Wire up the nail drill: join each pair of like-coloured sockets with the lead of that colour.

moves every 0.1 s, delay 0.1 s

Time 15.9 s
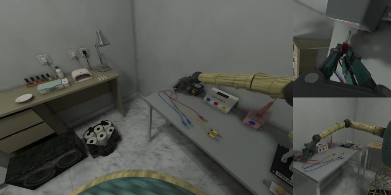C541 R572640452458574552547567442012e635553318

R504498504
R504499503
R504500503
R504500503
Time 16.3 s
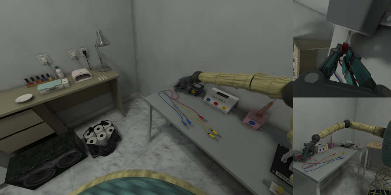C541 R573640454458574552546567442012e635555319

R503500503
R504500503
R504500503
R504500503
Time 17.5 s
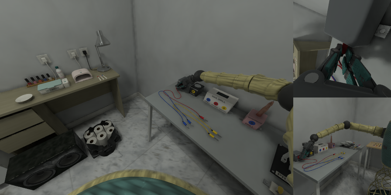C541 R578640458458574552547567442012e635559320

R507500506
R506500505
R506500505
hold
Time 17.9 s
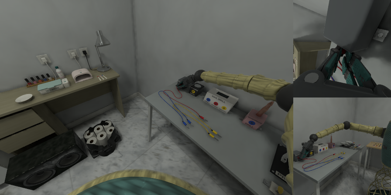C541 R580640459458575551547567442012e635560320

hold
R504500504501501500500e502504499
R503500502
R501500501
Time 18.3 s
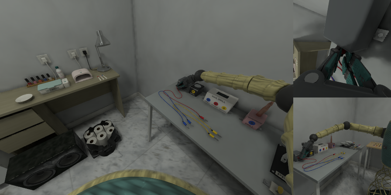C541 R580640459458574552546567442012e635560320

R500500500
hold
R500500499
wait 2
R500500500500500500516
hold
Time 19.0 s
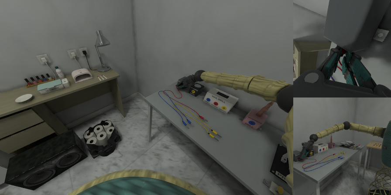C541 R579640459458574552546567442012e636560319

hold
hold
R499497497
R500494493
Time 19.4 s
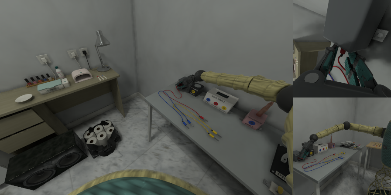C541 R579640459458574552546567442029e636560319

R502490485
R503486476
R505483468499501500500
R506485464497504502500e520474473
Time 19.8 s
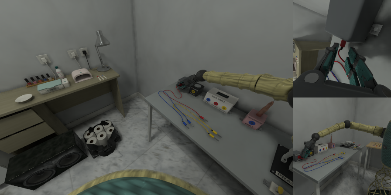C541 R580636453458574553546567442029e640554315

R507488462495508506500
R508491461492513510500
R508492460490517512500
R507493459488518513500
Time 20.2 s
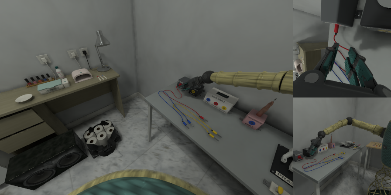C541 R584630434458574553528566430029e648538300

R508495459487519513500
R509497460485520512500e501467478
R509499460482521508500e490459483
R508500460479521504500e477452491
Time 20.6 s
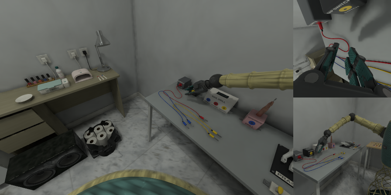C541 R587629418459576551498555417029e650527292

R508501459477522501500e466448496
R509502459476523499500e459449500
R510504459477524497500e455453504
R510506460478525496500
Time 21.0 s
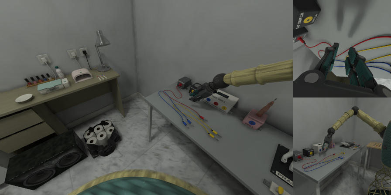C541 R591629400471588537467526409029e638506288

R510508461479526494500
R510511461480526493500
R508513466483522492500e448479517
R506514474485516491500e453489520
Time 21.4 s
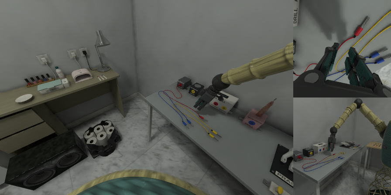C541 R596633381489598514432503427029e612488293

R504514483488510492500e462496520
R502511492493505495500e477501516
R501507497497501497500e488502510
Re495502504
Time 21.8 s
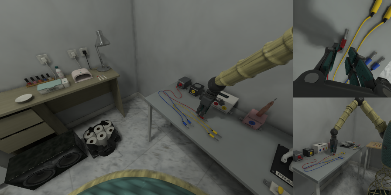C541 R598638374499600501423500436029e602487298

R499501500
hold
hold
hold
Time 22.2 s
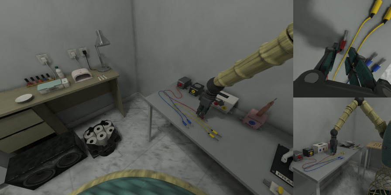C541 R598639374500600500423500436029e601487299

R501506501500508500500
R503513502500515500500
R504516502499516500500e488507514
R505514501500515500500e484506514
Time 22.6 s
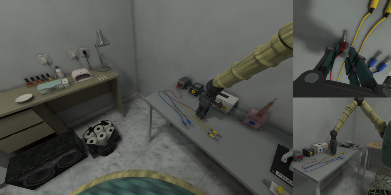C541 R598643375500600500415500447029e598488302

R503510501501510500500e488504510
R500507500e495504507
R500505500500500500500e499503504
R500505500500500500472
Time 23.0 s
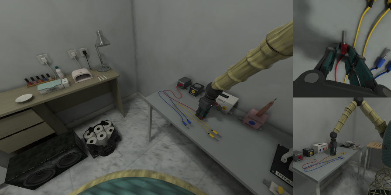C541 R600647375500600500409500458029e594491307

hold
hold
hold
hold
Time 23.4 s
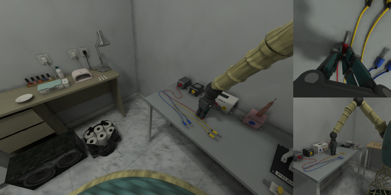C541 R599647375499600499409499458013e594491307

hold
R501501501501499500500
R501497501501497500500
R500489500502492500500
R497481498503486501500
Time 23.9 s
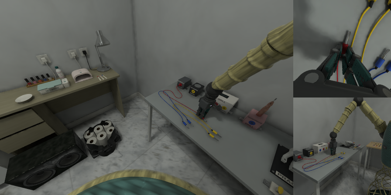C541 R599645375499600501412500453013e595489304

R496476498507480504500
R498475498511475506500
R502476499515472507500e563499454
R505479501517472507500e568507452
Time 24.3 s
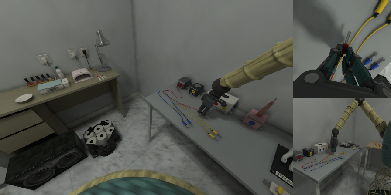C541 R599634374490598515434504425013e613485289

R509484503518474506500e566516456
R511490504519474504500e561523460
R513496504520475503500e558529463
R514500504521476502500e557536465
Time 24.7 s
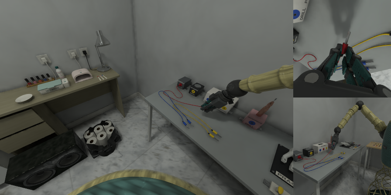C541 R603629376474590534467525409013e639494272

R516503504523476499500e556543465
R516506504523477497500e553549466
R517509504519477494500e542545474
R517510505516478491500e530539483
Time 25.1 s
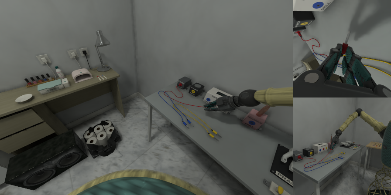C541 R610632378462578550501554416013e661513259

R516510507514478488500e524535488
R517511507512479486500e519531492
R518511508510481487500e515528495
R517510508508485489500e512526496
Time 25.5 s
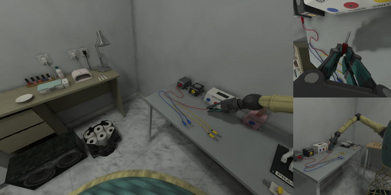C541 R618637381460576552537565433013e670528255

R515507508505491493500
R512505508502496497500
R508503506501498499500
R504502504
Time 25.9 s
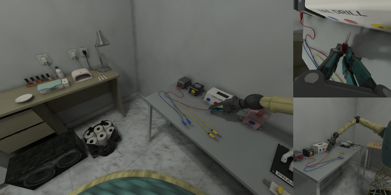C541 R624640384460576552547565440013e673535254

R501499502
R500499501
hold
hold
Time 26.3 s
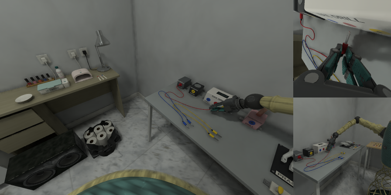C541 R625639385460576552547565441013e673535255

hold
R500499501
R500499502
R500498503499500500500
R501498503
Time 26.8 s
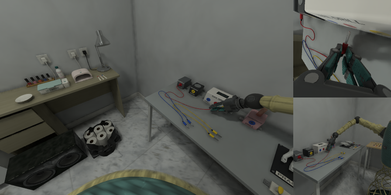C541 R625639385460576552547565440013e673535255

R502499503
R503500503
R503500503
R503499503
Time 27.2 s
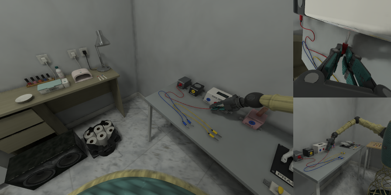C541 R626639387460576551547565440013e673536256

R504499503
R504499503
R505499504
R507499505
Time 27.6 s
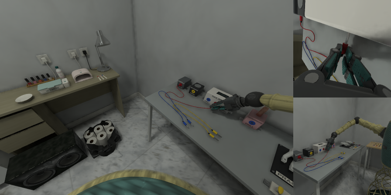C541 R628639388459576551547565440013e673537256

R506500504
R504500503
R505499503
R506499504
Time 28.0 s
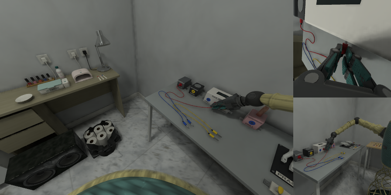C541 R629639390460576551547565440013e674538257

R508499505
R509499506
R510499507
R509499505
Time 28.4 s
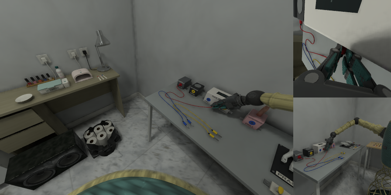C541 R630639391459576550547565440013e674539258

R509499505
R511499507
hold
R507498503
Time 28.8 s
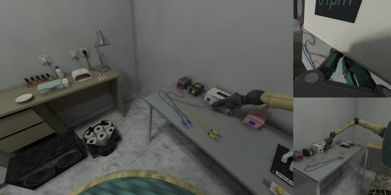C541 R632639392459576550547565440013e674540258

R504498501
R502498499
R501498498
R499498497
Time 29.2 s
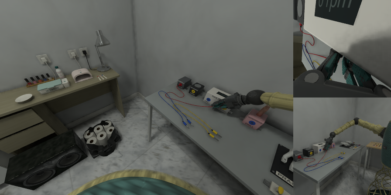C541 R632639392459576551547565440013e673540258

R499498496
hold
hold
R500498497500500500510
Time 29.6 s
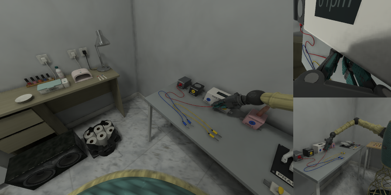C541 R632639392460576551547565440013e673540258

hold
R498498497500501499500
R494500496
R490501494
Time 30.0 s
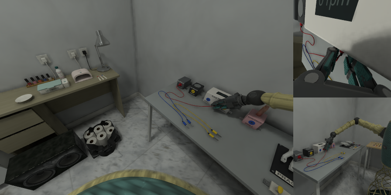C541 R631639391460576551547565440023e673538257

R488500492
R490500493
R493501495
R496500498
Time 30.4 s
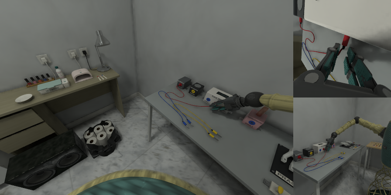C541 R627639388460576551547565440023e673536257

hold
hold
R500499500500499500477
hold
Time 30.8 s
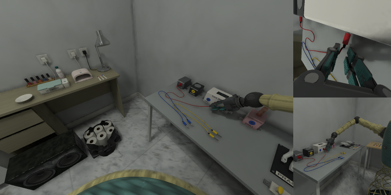C541 R627639388460576551547565440022e672536257

hold
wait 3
R502500501
R504500503e502506501
R507500505
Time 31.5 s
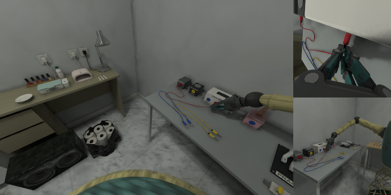C541 R627639388459576551547565440006e673537257

R509501507
R510501508
R511500508501502499500
R511500508
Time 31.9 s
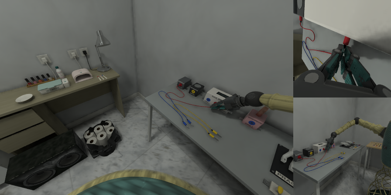C541 R628639389458576549548565440006e674540257

R510500507
R505500503
R500500499
R499500498
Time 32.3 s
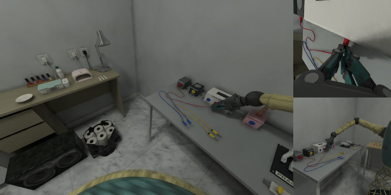C541 R628639389459576550547565440006e674538257

hold
hold
R499499500500500500500
hold
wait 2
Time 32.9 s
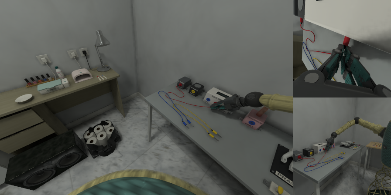C541 R628640389460576551547565440006e673538257

R500499499500500500522
R500500499
R500501499500500499500
hold
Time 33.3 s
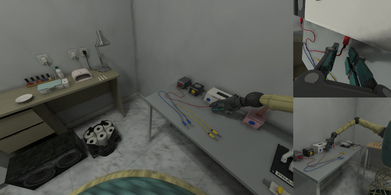C541 R628640389460576551547565440028e673538257

R499498499
R500496497
R500493493
R499489487
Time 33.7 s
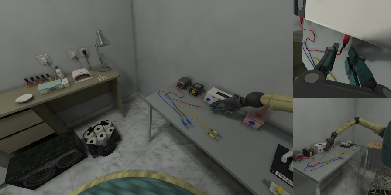C541 R628638387460576551547565440028e673536255

R497486483499501501500
R495486479498503502500
R494487479496507505500
R493488478493513509500
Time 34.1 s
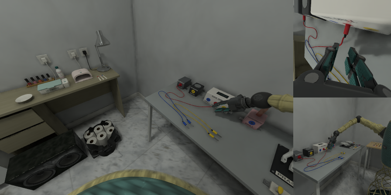C541 R626632378460576551541565436028e673530247

R491490478490517512500e494479486
R489491478489520513500e492478488
R488493478488521513500e488472492
R488495478487521512500
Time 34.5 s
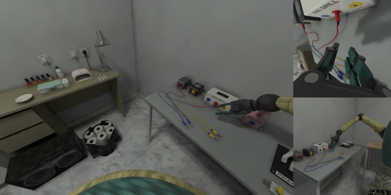C541 R622629369460576551507558419028e669519241

R487497478484521509500e474458507
R486499479481521505500e462449519
R486500480480521502500e453445528
R486501481480521500500e449448532
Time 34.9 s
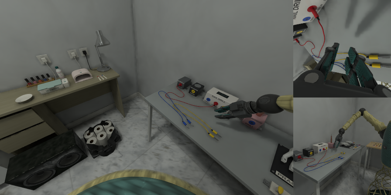C541 R616628359468585542474535410028e654499248

R487503481480521499500e444453535
R487506481481522498500e439458539
R487507483482522497500
R487508484484522496500
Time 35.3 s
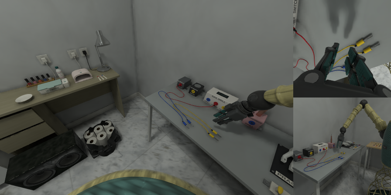C541 R611630351481595525445510417028e629481263

R488511486485522495500
R490513488485520494500
R492514491486516493500
R495513493489512493500
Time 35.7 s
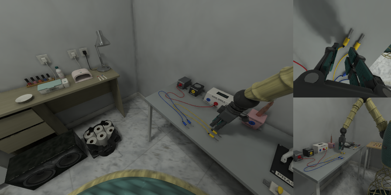C541 R607635346493599509425501434028e607474277

R498510497493506495500
R499506499496501497500
hold
R500500499
